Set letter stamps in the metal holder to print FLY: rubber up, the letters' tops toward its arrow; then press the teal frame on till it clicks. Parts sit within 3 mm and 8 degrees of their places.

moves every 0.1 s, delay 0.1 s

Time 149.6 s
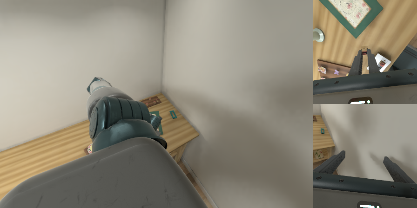C546 R623555248532557576594469484128e625574140 L482692344479597514582525448016e424594370 E566546

L494502455478526517500e522538492
L494504457477524516500e524537491
L495506461477522515500e524535490
L495509466478519513500e522532489
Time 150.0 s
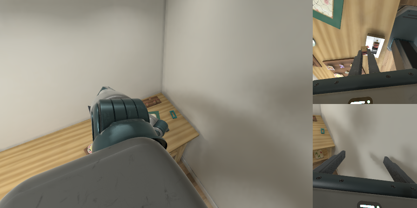C546 R623555248532557576594469484128e625574140 L480693328462592498556521420016e431607367 E566546

L496511475481515510500
L497512484485510507500
L499508492491506504500
L499504497
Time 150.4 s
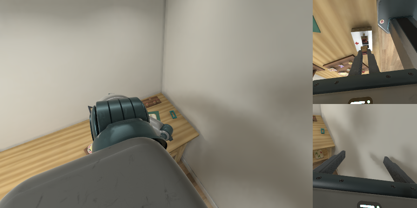C546 R623555248532557576594469484128e625574140 L478697320450585486539508408016e437617364 E566546

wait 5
L499500500
hold
hold
L498507500
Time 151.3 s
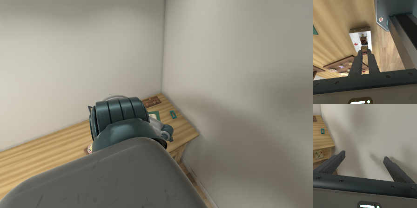C546 R623555248532557576594469484128e625574140 L478697320449585485538507408016e438618364 E566546

L498514500
L498515500
L499511500
L500506499
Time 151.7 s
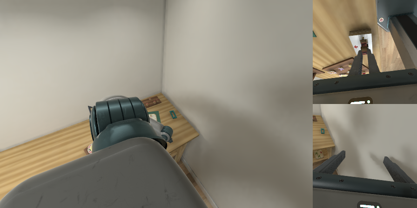C546 R623555248532557576594469484128e625574140 L478702320448584485538507408016e438619363 E566546

L500503499
L501501499
L501502499500499498500
L501503499499499496500
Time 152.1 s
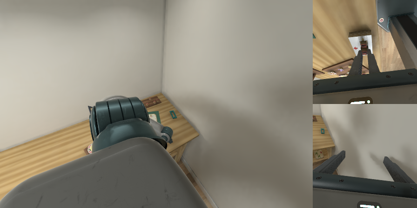C546 R623555248532557576594469484128e625574140 L478703320448584485537507408016e439620362 E566546

L499504500499499494500
L498504500498500493500
L498505500498500493500
L498505500499500495500
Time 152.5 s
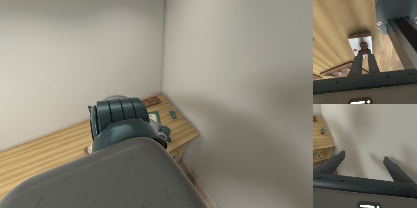C546 R623555248532557576594469484128e625574140 L478705320454588484538503408016e436617363 E566546

L498505500499500497500
L499503500500500498500
hold
hold
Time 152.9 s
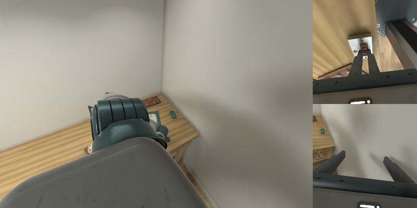C546 R623555248532557576594469484128e625574140 L478706320458589482539500408016e434614364 E566546

hold
L499501500500500500515
L499501500500500500514
hold
hold
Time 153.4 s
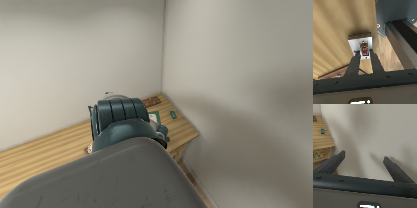C546 R623555248532557576594469484128e625574140 L478706320458589482539500408030e434614364 E566546

L499495499501500500500
L499488499
L500480502505496498500
L501476508511491495500e488483506
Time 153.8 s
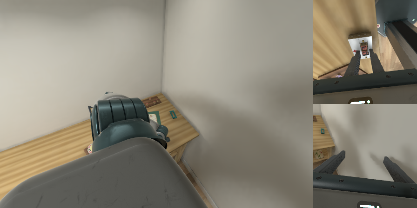C546 R623555248532557576594469484128e625574140 L478705320458589483539500408030e434614364 E566546

L501476516517484491500
L502480526521479488500
L504484535523476487500
L505489540523474486500
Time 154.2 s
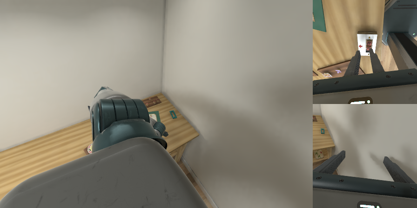C546 R623555248532557576594469484128e625574140 L478697325468595493554512416030e428605367 E566546

L506493543522473485500e481470504
L506496545520472484500e481472501
L506497546518471484500e483476499
L505498548517470484500e482481496
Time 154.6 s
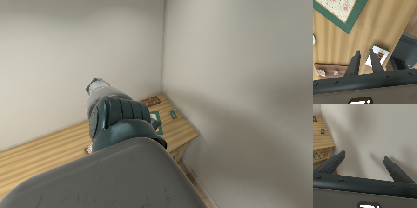C546 R623555248532557576594469484128e625574140 L481694340485598511580518443030e422594369 E566546

L505499550515468484500e482487492
L505499551512467484500e481493487
L506499552510467485500e480499484
L506499553508466485500e481506481
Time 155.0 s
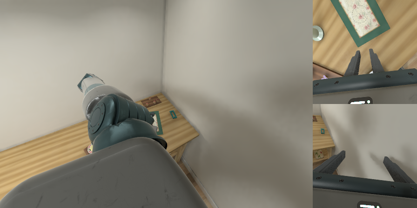C546 R623555248532557576594469484128e625574140 L483694358497597525598508480030e416587367 E566546

L506499554507466486500e483512480
L505499555505465486500e487517480
L506499555503465486500e492520482
L507499555502465486500e497523485
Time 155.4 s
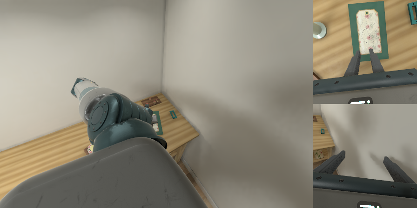C546 R623555248532557576594469484128e625574140 L486694377502595532597491522030e410590361 E566546

L507499555500465487500e503524489
L507499555499465487500
L506498555498464487500
L506498555497464487500
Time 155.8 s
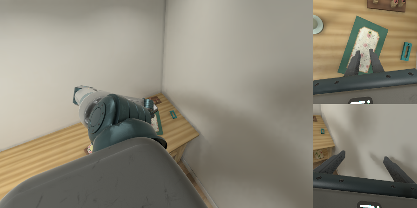C546 R623555248532557576594469484128e625574140 L489694397503594533576477560030e410598357 E566546

L507498554496465486500
L507498554496465486500
L507499553496466485500
L506498553495466485500
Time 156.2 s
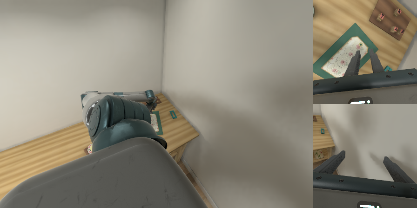C546 R623555248532557576594469484128e625574140 L491694416505595530539471587030e416606357 E566546

L506498552495467483500
L506498552495467483500
L506500551495468481500
L506501551494469480500
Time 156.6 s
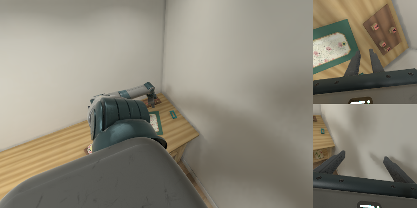C546 R623555248532557576594469484128e625574140 L494694435512596526495475597030e425613359 E566546

L506504547494471480500
L505506542494473481500
L504509533495477483500
L502511523496482486500
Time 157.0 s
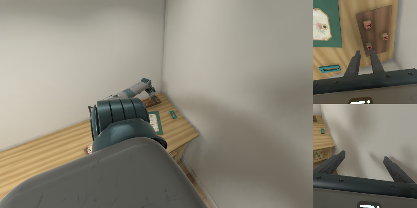C546 R623555248532557576594469484128e625574140 L496696452526594524456489589030e437618362 E566546

L501510513498489491500
L500506504499494495500
hold
L499499499
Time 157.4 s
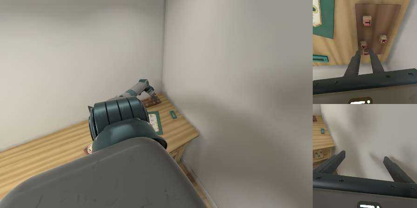C546 R623555248532557576594469484128e625574139 L497700458534591525441500581030e444621364 E566546

hold
hold
L499505499
L500511499
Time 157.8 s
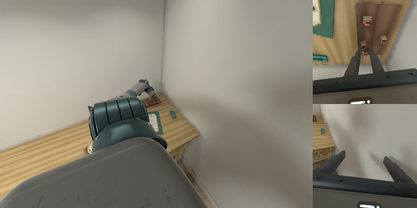C546 R623555248532557576594469484128e625574139 L497700459534590525440500580030e444621363 E566546

L500515498
L500514498501500500500
L499511498
L499508498
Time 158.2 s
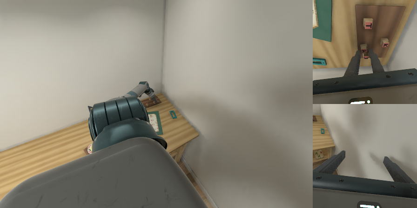C546 R623555248532557576594469484128e625574139 L497705458534590525440500580030e447622363 E566546

hold
hold
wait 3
L500498499
L500497499
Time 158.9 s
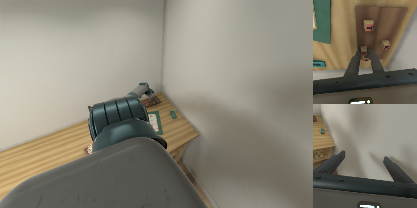C546 R623555248532557576594469484128e625574139 L497707458534590526440500580030e448623363 E566546

hold
hold
hold
L500498498500500500470
hold
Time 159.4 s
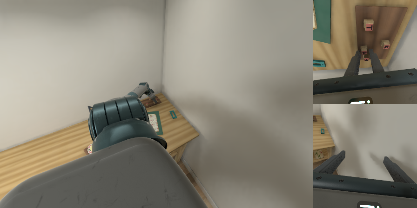C546 R623555248532557576594469484128e625574139 L497707458534590526440500580030e448623363 E566546

hold
hold
L499498499
L500491499
L499482498501501501500
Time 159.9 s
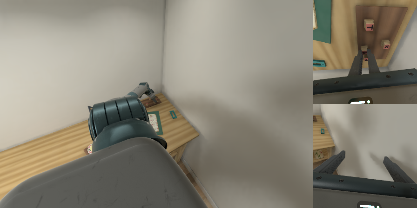C546 R623555248532557576594469484128e625574139 L497706458534590525440500580016e448623363 E566546

L499472495502506505500
L497468488504512510500
L496469476506520516500e471487497
L494475463507525519500
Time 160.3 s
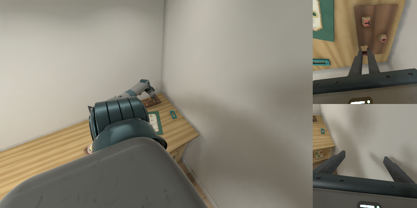C546 R623555248532557576594469484128e625574139 L497697456529592526448493585016e442620363 E566546

L493483453507529520500
L492488449507530520500
L491493447506532520500
L491497445506532519500
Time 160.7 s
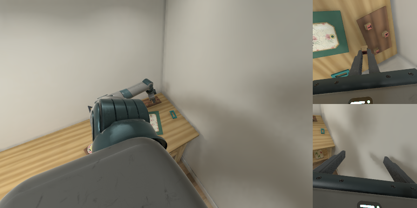C546 R623555248532557576594469484128e625574140 L494691441515595528483475595016e429615360 E566546

L490499444505533518500
L490500444505533517500
L490500443504534516500
L491500443504534515500
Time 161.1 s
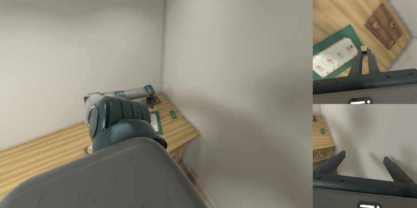C546 R623555248532557576594469484128e625574140 L491691422506595531527469591016e418608357 E566546

L491499443503534514500
L490499442503534514500
L490499442502535514500e485477500
L490500442501535514500
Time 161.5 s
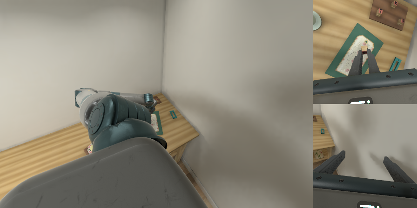C546 R623555248532557576594469484128e625574140 L488691402503594534567473569016e410599356 E566546

L491499443501535513500
L490500442500535513500
L490499442498535513500
L490499442497534514500
